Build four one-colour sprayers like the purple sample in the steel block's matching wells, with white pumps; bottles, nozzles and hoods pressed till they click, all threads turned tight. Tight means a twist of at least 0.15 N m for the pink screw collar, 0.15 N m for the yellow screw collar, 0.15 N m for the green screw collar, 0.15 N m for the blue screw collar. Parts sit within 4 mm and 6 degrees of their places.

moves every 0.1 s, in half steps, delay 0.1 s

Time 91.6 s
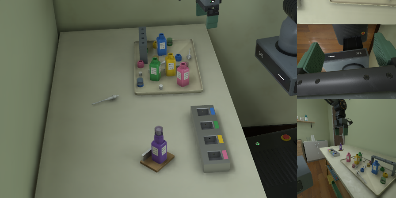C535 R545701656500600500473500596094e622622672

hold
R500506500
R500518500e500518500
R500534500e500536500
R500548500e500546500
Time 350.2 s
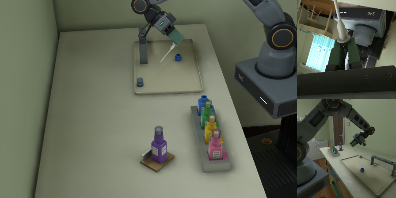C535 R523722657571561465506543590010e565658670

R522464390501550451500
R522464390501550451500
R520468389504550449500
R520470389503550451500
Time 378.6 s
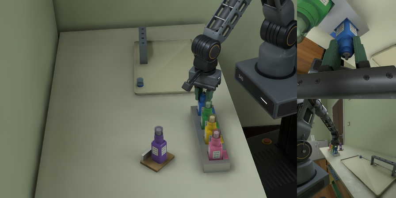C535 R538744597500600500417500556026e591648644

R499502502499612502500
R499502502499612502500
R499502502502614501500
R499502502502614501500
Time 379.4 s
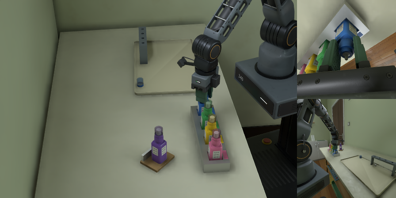C535 R538745597499600500561500579027e591648644

R501500502500528500490
hold
hold
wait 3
R501500502500544500500
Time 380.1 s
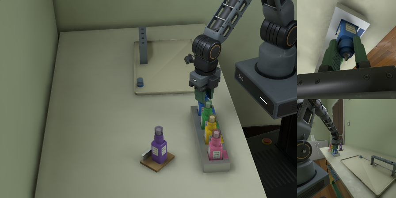C535 R538745598500600500576500565027e591648645

R502500501500590500500
R502500501500610500500
R502500501500604500500
R502500501500568500500
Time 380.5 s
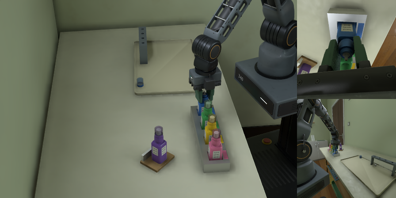C535 R539745598500600500598500520028e591648644

hold
R502500501500506500500
hold
hold
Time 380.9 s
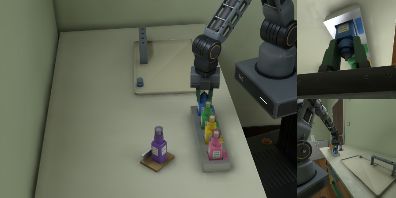C535 R539745598500600500600500491027e591648645

R502500501500500500511
hold
hold
hold
hold
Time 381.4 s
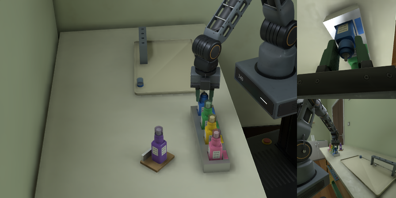C535 R539745598500600500600500490037e591648645

hold
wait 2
R498474501498504501500
R495446509494510507484
R488432536486518513500
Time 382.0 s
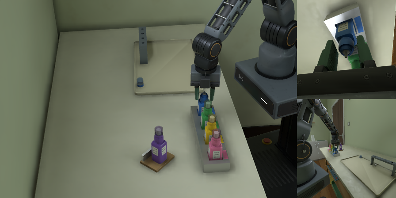C535 R539741598499600499599501489038e592647645

R482436566481526516500
R473450590478530519500
R470466600480532519500
R467482605480532519500
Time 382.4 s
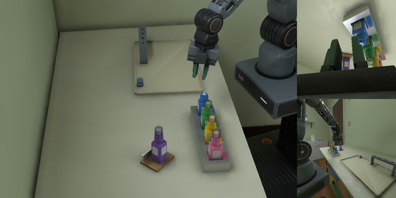C535 R535729613485598487595510469022e603642658

R466492607478530521500
R466500609478530521500
R464506608480532519500
R462510608480532519500
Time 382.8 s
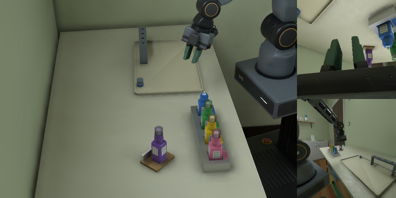C535 R528728635467591477583517447022e614640667

R460514607478530521500
R458518607478530521500
R456522606480532521500
R457526604480532521500
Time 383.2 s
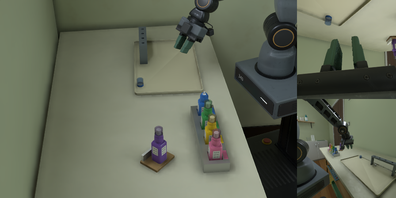C535 R520731658448581472566517427022e615640667

R455530604480532521500
R451536603480532521500
R448538600478532521500
R445544595478532521500
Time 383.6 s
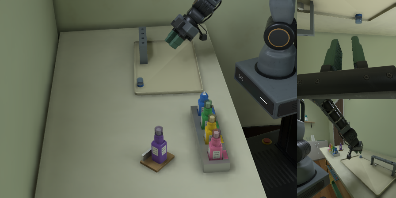C535 R512737679431568475545513412022e603641671

R440552589480532521500
R436560576480532521500
R434566559480530519500
R441560533485524517500
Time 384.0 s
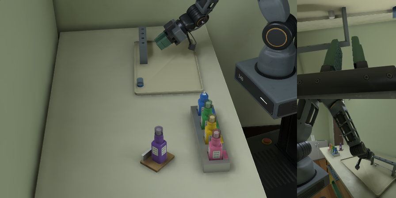C535 R499748696417554483523503403022e584649683

R453546512490518512500
R473524501
hold
R498502499
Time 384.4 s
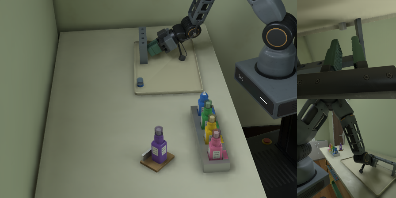C535 R491756700412547488512498401022e571658688

hold
hold
hold
R497504503
R492510506500502500500
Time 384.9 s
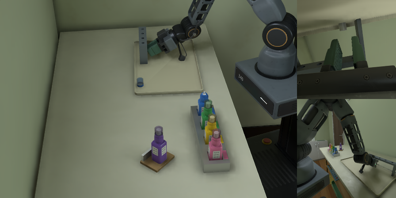C535 R491756699412547488512499401022e570658688

R482514503502502501500
R473516499
R470516496
R472514496
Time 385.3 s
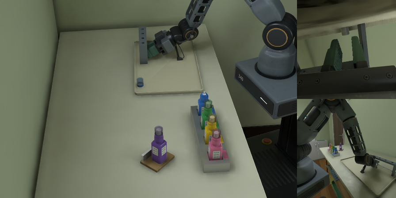C535 R488759700412547490512500401022e567660689

R476512496
R482512497
R488506499
R496502499
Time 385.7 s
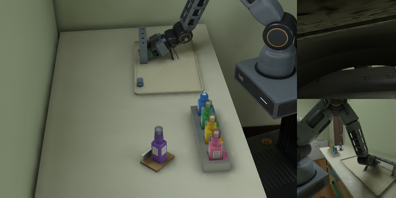C535 R483761700412547489512499401022e563664688

hold
R500500500500500500478
R500500500
hold
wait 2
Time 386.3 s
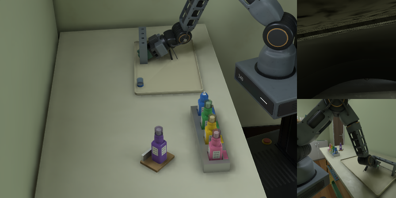C535 R482762699412547489512499401021e563664688

hold
hold
hold
R510492501
R522486504
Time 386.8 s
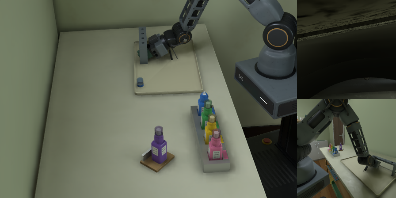C535 R482762699412547489512499401014e563664688

R530482504
R532482505
R540478505
R547470503500496500500
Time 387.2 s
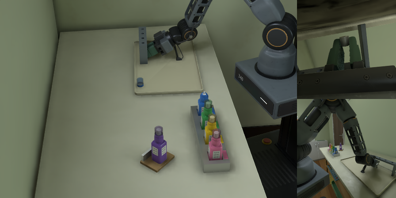C535 R489758700412547490512500401014e567660688

R550450483500484500500
R550434456500470500500
R550434431500464500500
R551446414501462498500
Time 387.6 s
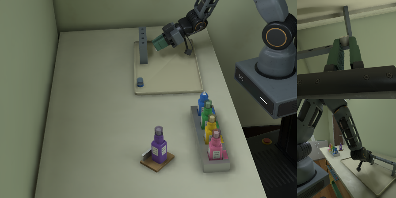C535 R499747694414547478525500403014e578652686

R549456404501460498500
R551462398498460499500
R552468396498460499500
R550472395498460499500
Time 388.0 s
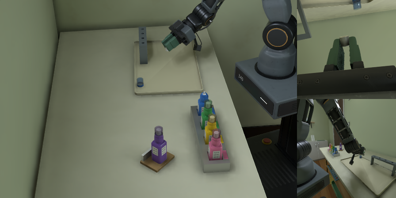C535 R510738674424547455550499414014e590645678

R550474395500460500500
R550476394500460500500
R550478394500460500500
R550480394498460499500
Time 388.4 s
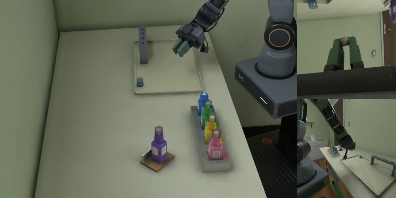C535 R520732652439547436572500431014e599642672

R550482394498460499500
R550484394500460500500
R548486393500460500500
R546488392498460499500
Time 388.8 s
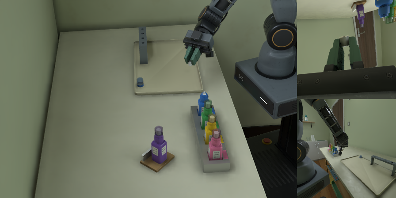C535 R530729630459547422588500453014e605641668

R546490394498460499500
R542494400500462500500
R532500415500470500500
R518506436498480499500
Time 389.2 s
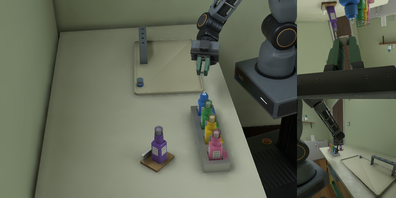C535 R538727609481547414598500479014e604641665

R508508465498490499500
hold
hold
hold
R496502484
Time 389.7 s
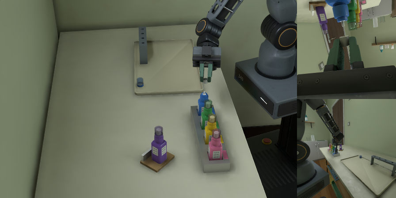C535 R540728602487547413599499485014e600642662

R493504471
R491508464
R493506467
R497504481
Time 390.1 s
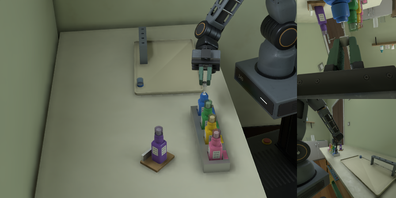C535 R538729598487547413599499485014e597643660

hold
R500500500
hold
R500502500
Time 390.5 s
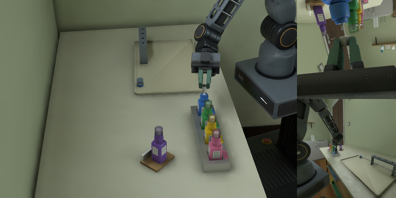C535 R538730595487547413599499485014e596643659

R500510500
R500520500
R501526498
R501528498
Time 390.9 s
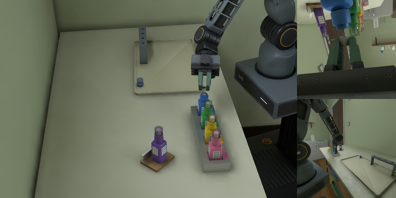C535 R538732595487547412599499485014e595644659

R499524496
hold
hold
R498504499
R499500502
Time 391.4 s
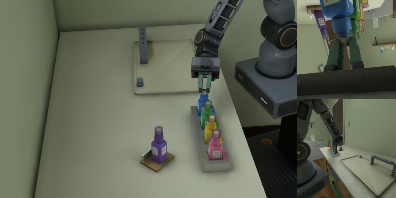C535 R538734595487546412599499485014e592644658

R499498502
hold
hold
R500498500500500500512
hold
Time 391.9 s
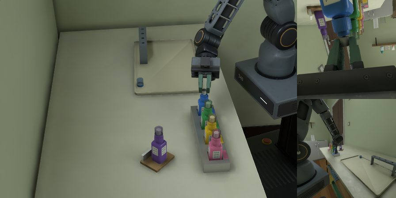C535 R538734595487547413599499485014e593644658

hold
hold
hold
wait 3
R500490523505492505510
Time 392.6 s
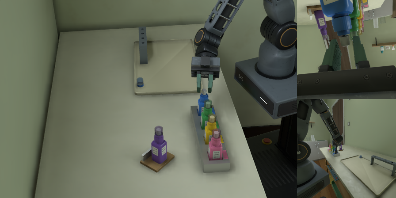C535 R538734595487547413599499485026e593644658

R496482545509484511500
R482480564518470517500
R466488570527458524500
R451494573531452529500
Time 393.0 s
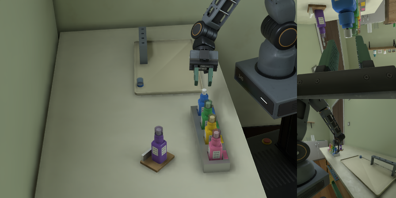C535 R537731603493552415600507497036e595643661

R442498573531452531500
R437504570531450531500
R434508567533450532500
R432512566533450532500
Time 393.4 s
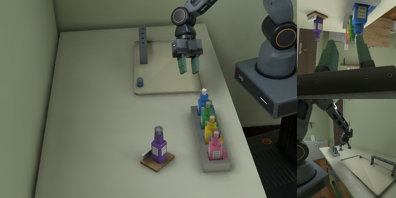C535 R526730618508570429591525534036e589645663

R430514564533450532500
R429518563533450532500
R427522561533450532500
R426526558531450531500
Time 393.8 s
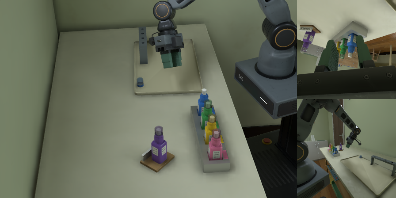C535 R512733632512587451565530570036e579649663

R426530558531450531500
R427538554533450532500
R430546551532450534500
R438558543530450533500
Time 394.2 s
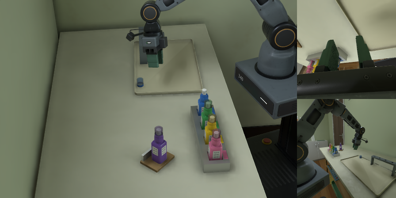C535 R497739644505597476529522593036e570655663

R449564534529454531500
R466562520525462523500
R481552507518474517500
R491532502509486511500
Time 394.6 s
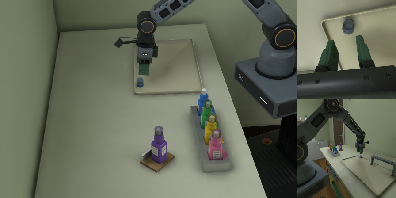C535 R486751652490599495495504600036e564660661

hold
hold
hold
R496502501
